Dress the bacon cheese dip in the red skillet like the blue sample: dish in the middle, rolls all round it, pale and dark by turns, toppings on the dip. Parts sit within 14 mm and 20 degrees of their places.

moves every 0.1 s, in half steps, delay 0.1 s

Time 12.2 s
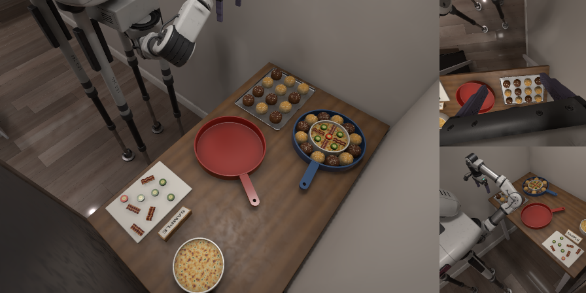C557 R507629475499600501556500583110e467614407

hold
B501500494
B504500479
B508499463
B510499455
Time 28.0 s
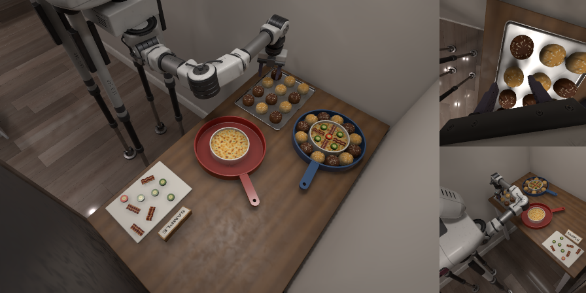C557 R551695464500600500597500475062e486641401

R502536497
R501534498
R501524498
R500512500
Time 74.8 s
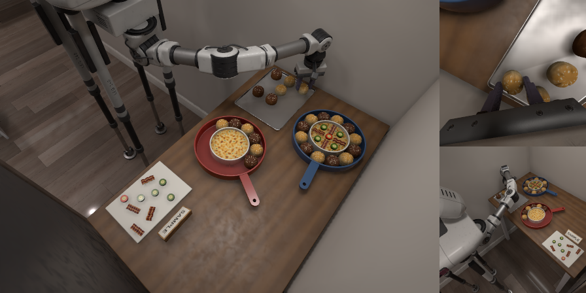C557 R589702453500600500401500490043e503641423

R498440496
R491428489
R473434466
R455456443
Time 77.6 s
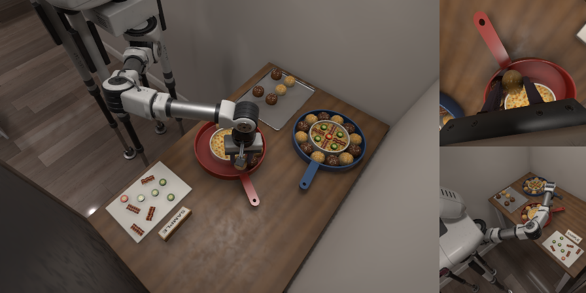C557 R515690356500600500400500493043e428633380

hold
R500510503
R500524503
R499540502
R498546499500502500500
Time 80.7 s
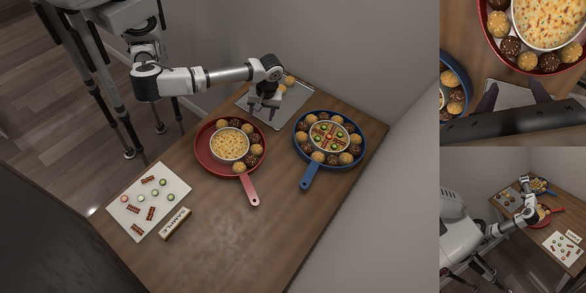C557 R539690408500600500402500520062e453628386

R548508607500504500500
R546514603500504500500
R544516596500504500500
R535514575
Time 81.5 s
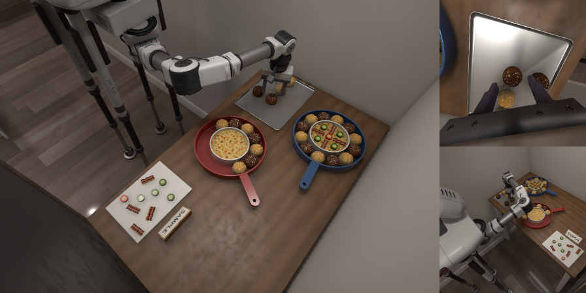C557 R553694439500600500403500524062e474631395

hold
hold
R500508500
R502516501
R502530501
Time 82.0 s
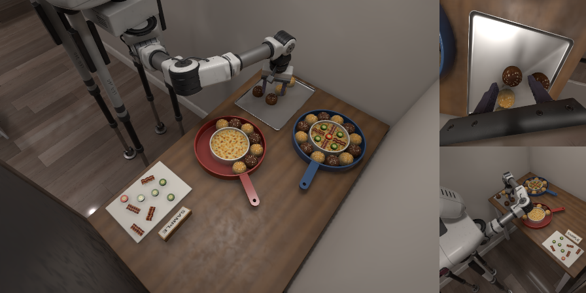C557 R553695439500600500403500524062e474631395

R502536501
R500534500
R501522498
R500512500
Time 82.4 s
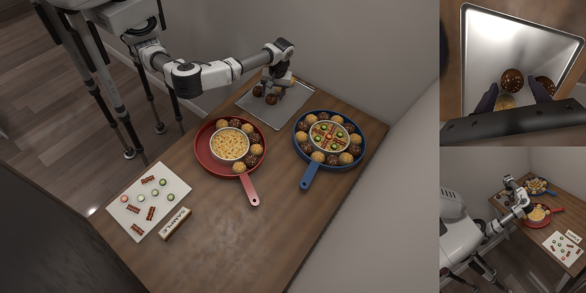C557 R553701439500600500403500524062e475634394

R500504500
hold
R500500500500500500480
hold
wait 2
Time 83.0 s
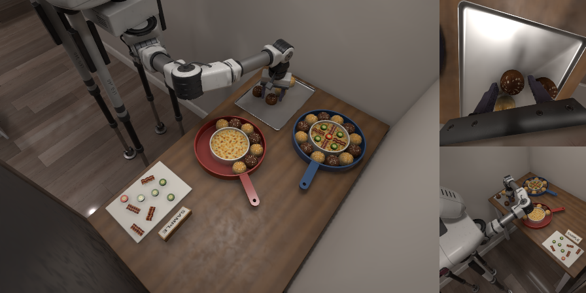C557 R553702439500600500403500524062e475635394

hold
hold
hold
hold
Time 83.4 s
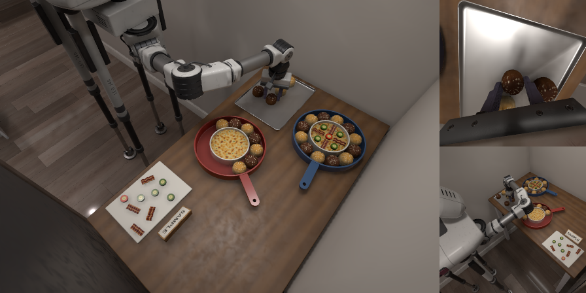C557 R553702439500600500403500524043e475635394

hold
R500482500
R498462499
R496440495500502500500
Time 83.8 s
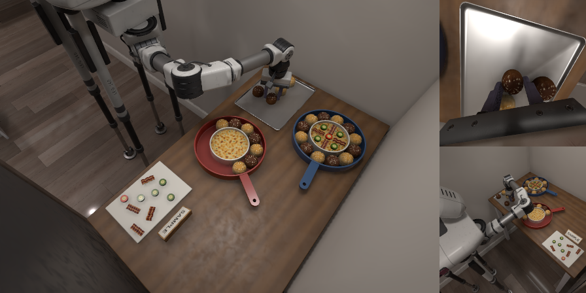C557 R553700439500600500403500524043e475634394

R492430487
R479436465502504501500
R463454438502504501500e447488474
R450478416500506500500
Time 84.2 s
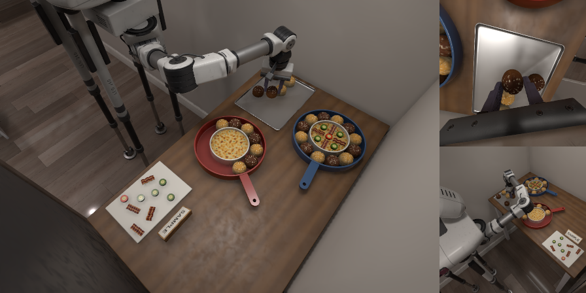C557 R549686432500600501404500527043e467628392

R442494406499506502500
R439500401499506502500
R440500399500506500500
R440500399500508500500
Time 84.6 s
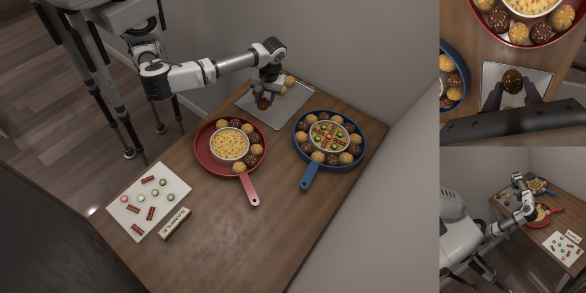C557 R538685415500600500405500530043e455628386

R440500399499508502500
R440500402499506502500e426512483
R440500402500506500500
R440502399500506500500
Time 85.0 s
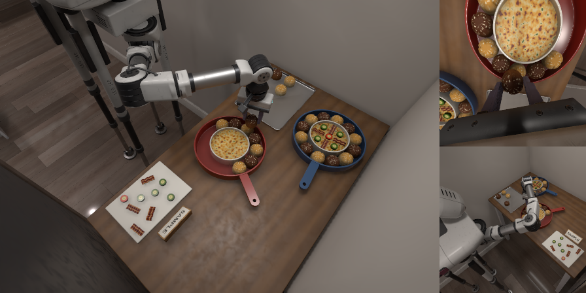C557 R526685394500600500406500535043e438629382

R440502399499506502500
R440506402499506502500
R440510402500508500500
R442514403500508500500
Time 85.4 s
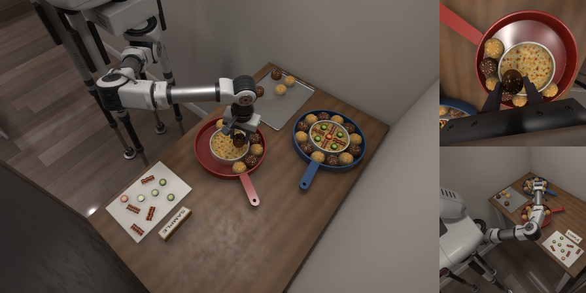C557 R513686373500600501408500539043e425631380

R446516408499506502500
R458514432499504502500
R471510454
R487504478
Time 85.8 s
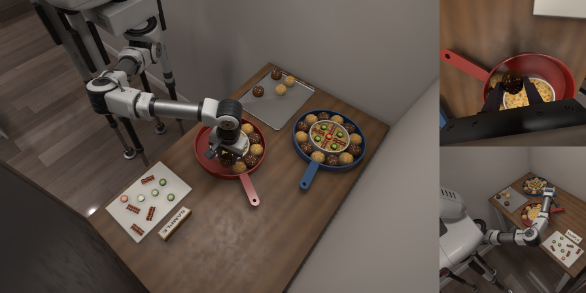C557 R503689357500600501410499543043e417634380

R496500492
hold
hold
hold
R500512500
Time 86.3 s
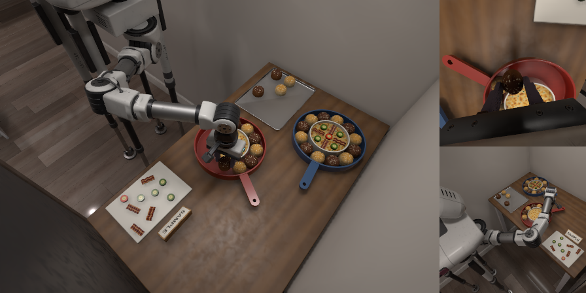C557 R502689355500600500410500543043e416634380

R502524501
R502540501
R502546501500504500500
R500540500498514499500
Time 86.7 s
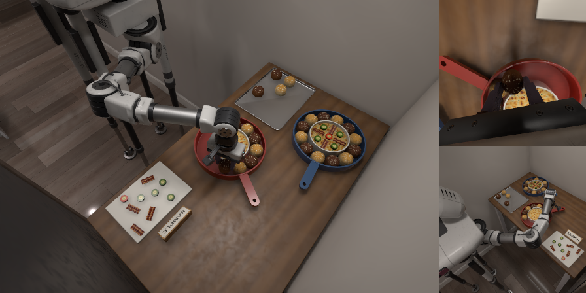C557 R503695355500600500410499543043e416636379

R500528500498526499500e495516496
R500516500501528498500
R500512500501522498509
hold
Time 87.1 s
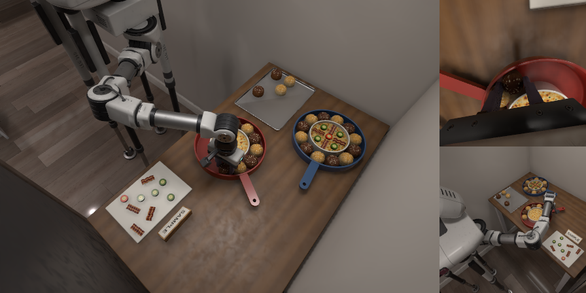C557 R503701355500600500419500558043e415640378

R500502500500504500500
hold
hold
hold
R501482498
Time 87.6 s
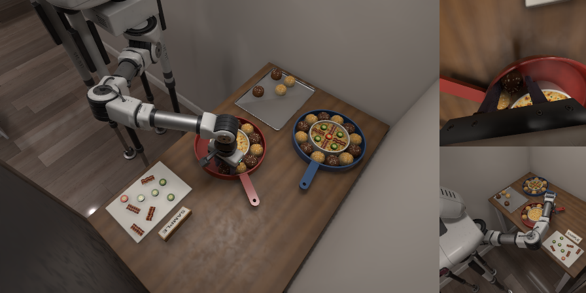C557 R503701355500600500420500560052e415640378

R502466501500500500510
R507452510500498500500
R517452527500496500500
R534462555500494500500
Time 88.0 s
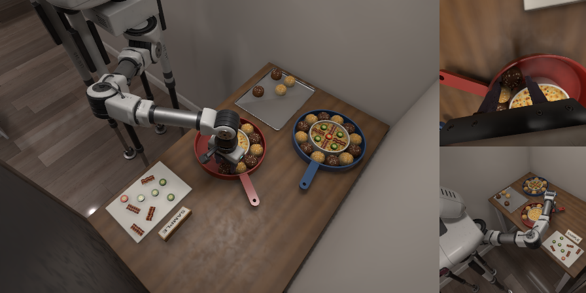C557 R503695356500600501420500560052e416637379

R550478581500492500500
R562492595500492500500
R562498598500492500500
R562500598500492500500
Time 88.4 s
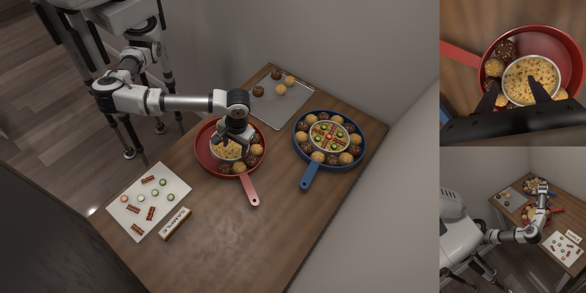C557 R512690370500600500417500555062e422633380

R564500599500490500500
R564500599500490500500e570498506
R564500599500492500500e573502509
R562500598501492498500e577500514
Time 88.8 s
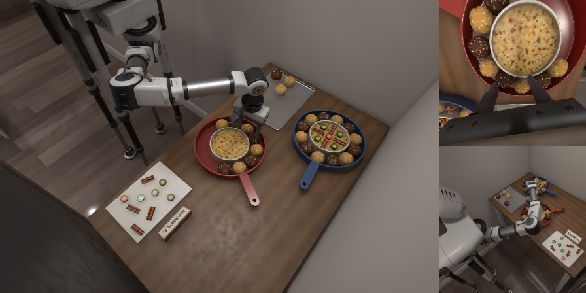C557 R525690391500600500413500550062e436631381

R562500598501492498500
R562500598500492500500
R564500599500490500500
R564500599501490498500
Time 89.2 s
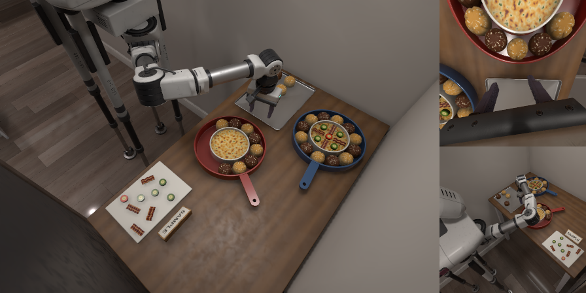C557 R540690414500600499410500544062e457630386

R562502598501492498500
R562504598500492500500
R564508596500492500500
R562512595501492498500
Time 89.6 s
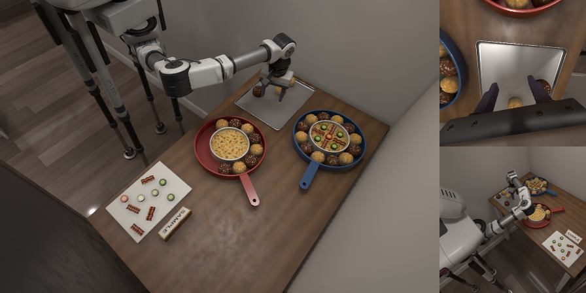C557 R551690432500600500408500539062e470630393

R557516588501492498500e575520550
R544514569500494500500
R530510544500496500500
R515504521
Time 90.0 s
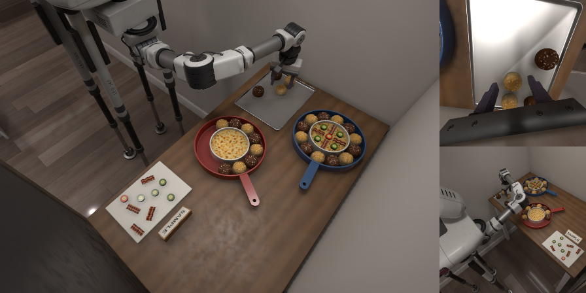C557 R563693450500600500406500534062e485633403

hold
hold
hold
hold
R498506499
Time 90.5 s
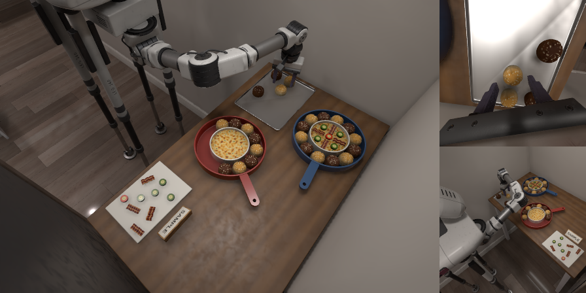C557 R565694452500600500406500533062e488633405

R498516499
R498530499
R500538500
R500534500
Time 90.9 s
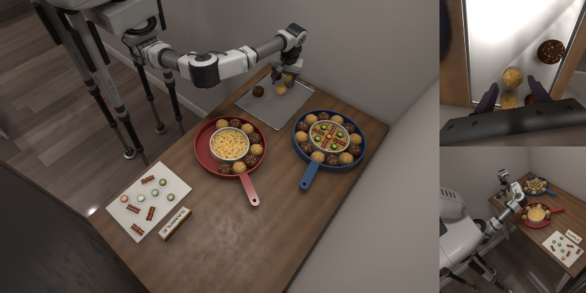C557 R564697452500600500406500533062e488635405

R500522500
R500510500
hold
hold
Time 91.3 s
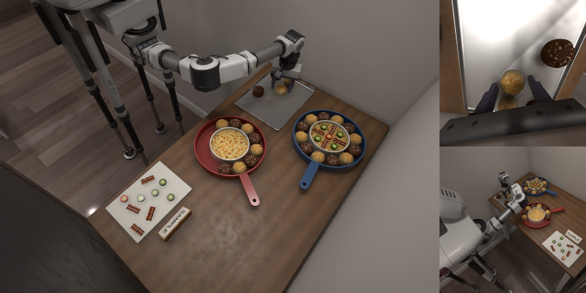C557 R564702452500600500406500533062e488637404

R500500500500500500481
hold
hold
hold
hold
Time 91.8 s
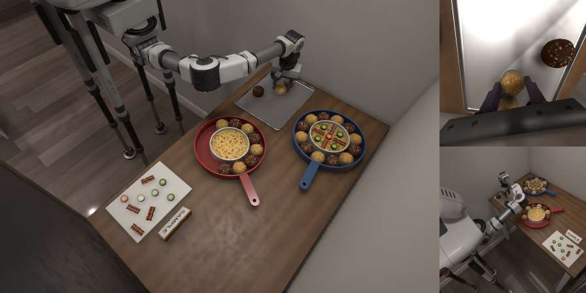C557 R564702452500600500406500533047e488637404

hold
hold
hold
R500484500
R500464500
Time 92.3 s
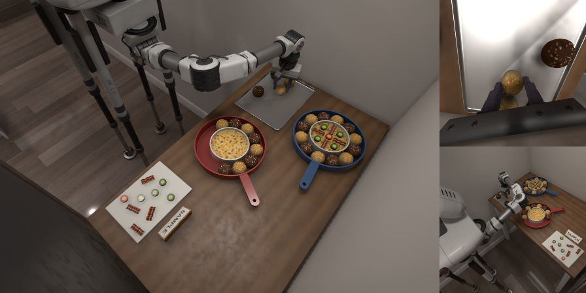C557 R564702452500600500406500533043e488637404

R497442498
R490430490500504500500
R475436470500508500500
R459454448500512500500
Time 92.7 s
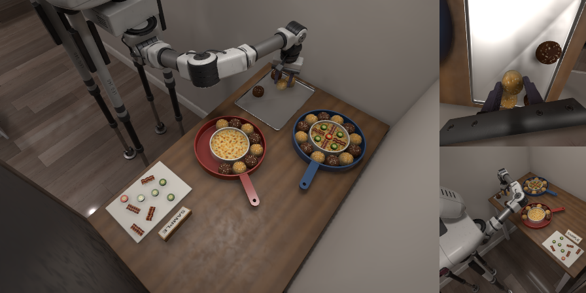C557 R564692451500600500406500534043e486632405

R443476429500514500500
R434490417500516500500
R429498414502518501500
R429500414502518501500e412502451
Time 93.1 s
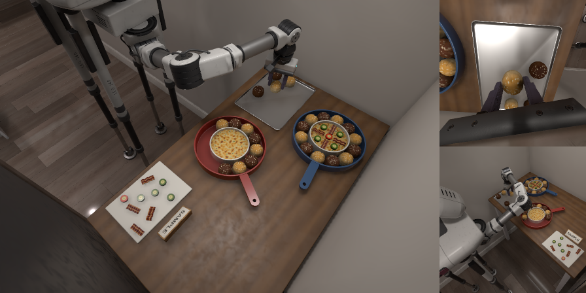C557 R553685438501600500410501543043e473627396

R428502413499516502500
R429502411499516502500
R429500411499516502500
R430500412500516500500
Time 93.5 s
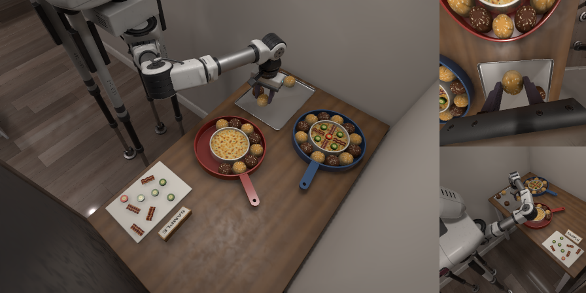C557 R538685420500600500416500554043e454627386

R429500414500516500500
R429502414502518501500e413508484
R429500411500518503500e419510488
R430502412499516502500
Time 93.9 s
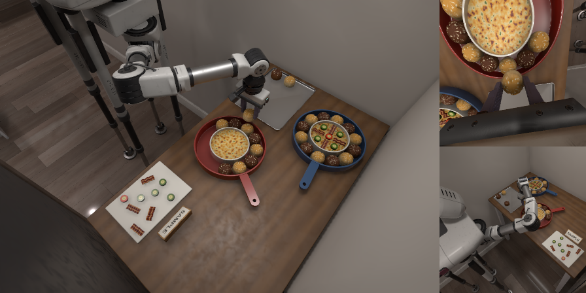C557 R522685399501600501424500565043e431628381

R429502414499516502500
R429502414500516500500
R429506411500518500500
R430510412500518500500
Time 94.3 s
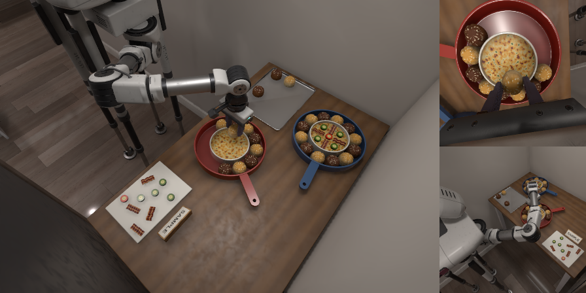C557 R509685383500600500431500572043e419629381

R431514415499516502500
R436516421499514502500
R452512440500512500500e463518503
R469508460500508500500
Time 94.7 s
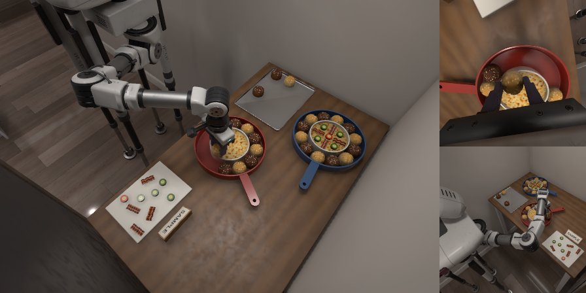C557 R494689364500600500441500581043e405632383

R484504481
hold
hold
hold
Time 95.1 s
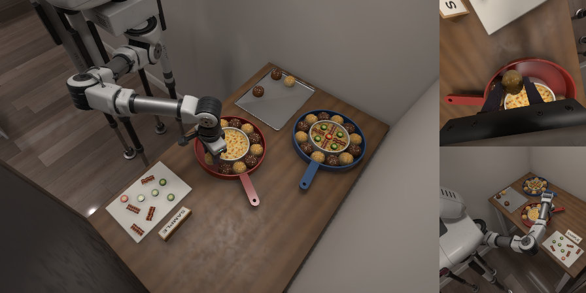C557 R491689360500600500443500582043e403633383

hold
R500512500
R500524500
R499540502
R500546500500502500500
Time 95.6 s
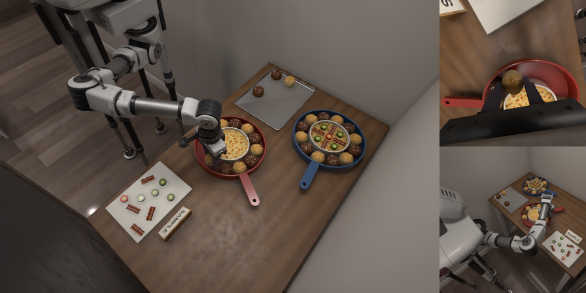C557 R491694360500600500443500582043e403635382

R500540500500514500500
R500528500500526500500
R500516500498526499500
R500512500500520500508
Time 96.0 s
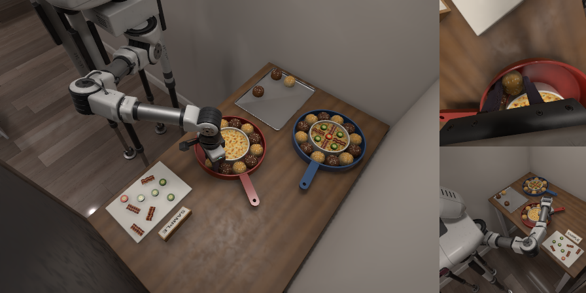C557 R491700360500600500453500588043e403636382

R500506500500512500500
hold
hold
hold
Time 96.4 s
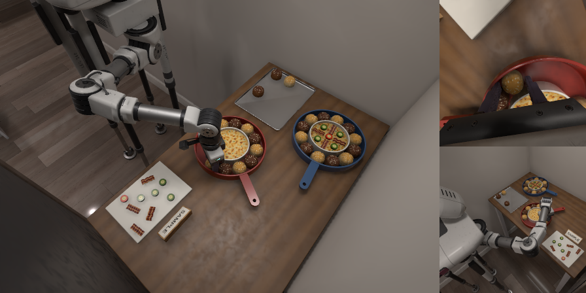C557 R491701361500600500460500591051e403637382

hold
R500482500
R502466501500500500511
R507452510500494500500
R513448522499490502500
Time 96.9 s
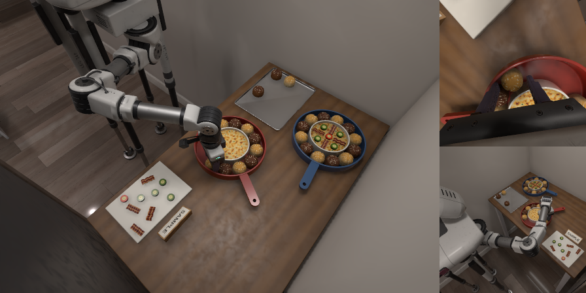C557 R491698361500600501459500591061e403635382

R533462554500482500500
R549478578500474500500
R559490592500470500500e546496491
R561498596500470500500
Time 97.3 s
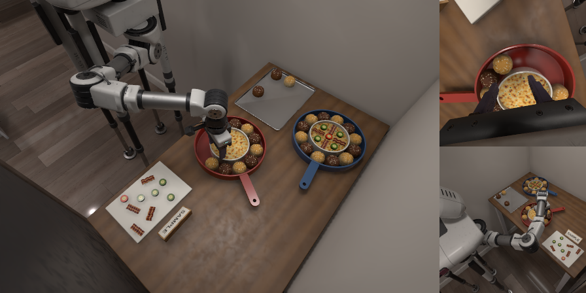C557 R497690370500600500448500586062e407631382

R562502598500470500500
R562500598500470500500
R560500598500470500500
R560500598500472500500
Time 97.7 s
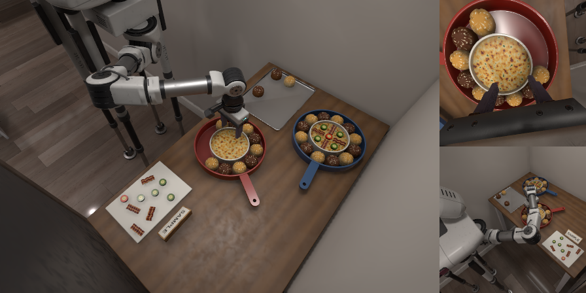C557 R510690391500600500431500572062e420629381

R561500596500470500500e580502502
R561500596503470500500
R561500596503470500500
R561500596500472500500
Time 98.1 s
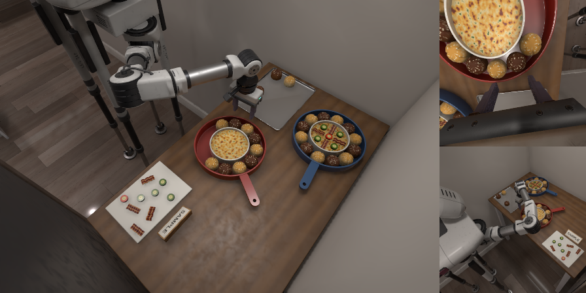C557 R522690411500600500417500556062e437629382

R562500598500470500500
R562500598501470498500
R561500596501470498500e594508534
R561500596500470500500e595512540
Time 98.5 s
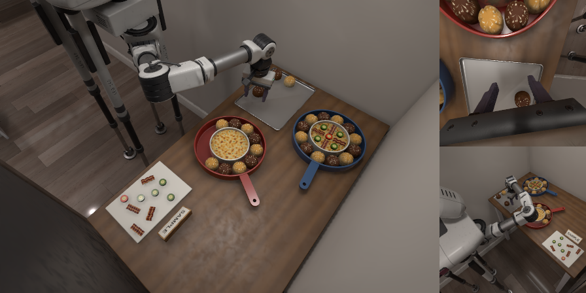C557 R535690431500600500407499537062e456629387

R561500596500470500500
R561502596501472498500
R561504596501470498500
R561508596501470498500
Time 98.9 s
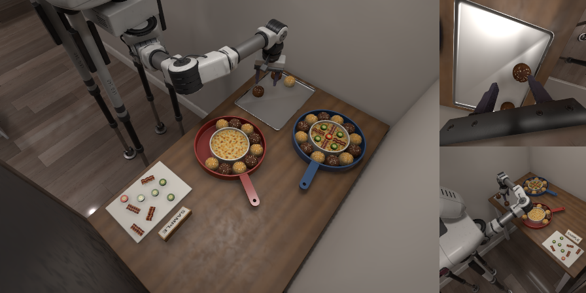C557 R547690451499600500401499517062e476630396

R559512595498472499500
R555516587498474499500
R542512568501480498500
R528510543501488498500
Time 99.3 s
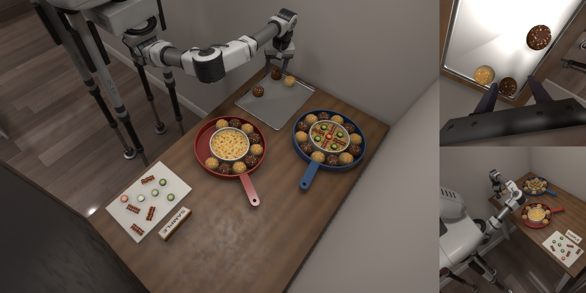C557 R559692471499600499400499496062e492633411

R515504521501494498500
hold
hold
hold
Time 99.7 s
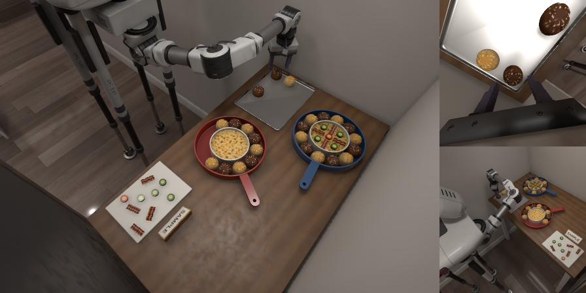C557 R563694477500600500401500490062e497634416

hold
R500506500
R498516499
R498530499
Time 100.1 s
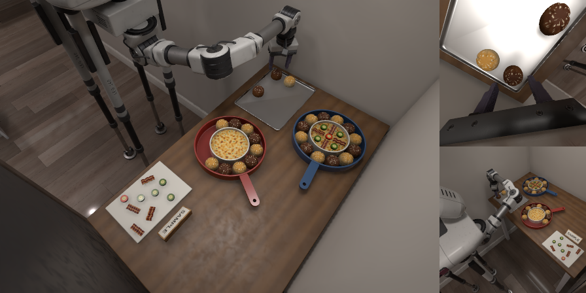C557 R563694477500600500401500490062e497634416

R498538499
R500534500
R500522500
R500510500
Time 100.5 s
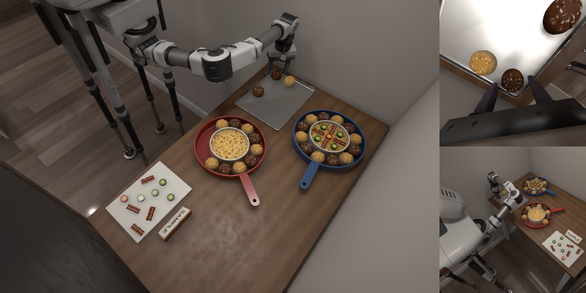C557 R563701477500600500400500490062e497637415

hold
hold
R500500500500500500480
hold
hold
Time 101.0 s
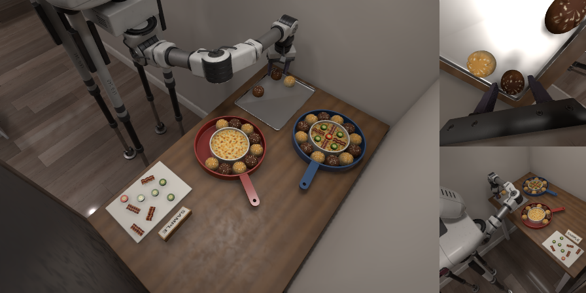C557 R563702477500600500400500490062e497638415

hold
hold
hold
hold
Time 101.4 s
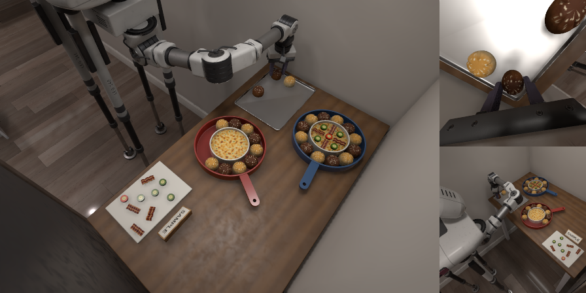C557 R563702477500600500400500490044e497638415

hold
R500484500
R500464500
R497440498500496500500
R490428490500490500500
